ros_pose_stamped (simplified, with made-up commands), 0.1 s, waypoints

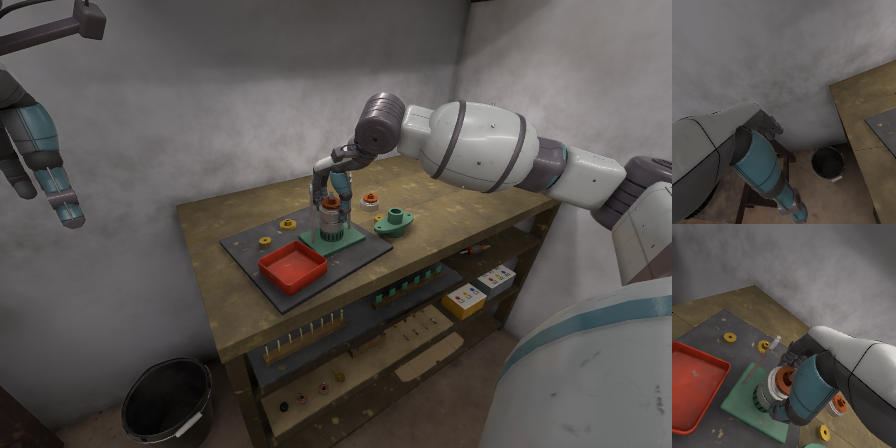R 625 -556 105, 2 0 -100, 97 -24 2, 51, tips 21 18 153, 34 90 154, 9 88 154. L 722 -110 282, 0 0 -100, -100 0 0, 119, tips 22 14 152, 30 -130 154, 6 -130 154. Camera 234 -71 448, 52 -67 -53, -79 -61 0
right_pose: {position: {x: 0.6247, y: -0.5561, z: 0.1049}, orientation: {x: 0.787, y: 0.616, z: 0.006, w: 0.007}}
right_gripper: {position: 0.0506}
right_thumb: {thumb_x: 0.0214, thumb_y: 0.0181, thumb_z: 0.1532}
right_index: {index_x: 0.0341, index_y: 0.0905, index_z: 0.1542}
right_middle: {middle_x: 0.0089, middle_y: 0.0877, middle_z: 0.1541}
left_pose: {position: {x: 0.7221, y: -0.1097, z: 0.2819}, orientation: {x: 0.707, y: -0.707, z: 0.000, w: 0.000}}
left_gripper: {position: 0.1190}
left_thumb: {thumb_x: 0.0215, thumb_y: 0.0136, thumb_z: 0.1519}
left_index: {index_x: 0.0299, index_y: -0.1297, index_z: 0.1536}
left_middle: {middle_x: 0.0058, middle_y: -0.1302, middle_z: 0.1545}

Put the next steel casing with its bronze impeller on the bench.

right_pose: {position: {x: 0.6247, y: -0.5553, z: 0.1121}, orientation: {x: 0.618, y: 0.786, z: 0.005, w: 0.009}}
right_gripper: {position: 0.0359}
right_thumb: {thumb_x: 0.0245, thumb_y: 0.0559, thumb_z: 0.1446}
right_index: {index_x: 0.0318, index_y: 0.0707, index_z: 0.1492}
right_middle: {middle_x: 0.0081, middle_y: 0.0690, middle_z: 0.1471}
left_pose: {position: {x: 0.7213, y: -0.1094, z: 0.2825}, orientation: {x: 0.707, y: -0.707, z: 0.000, w: 0.000}}
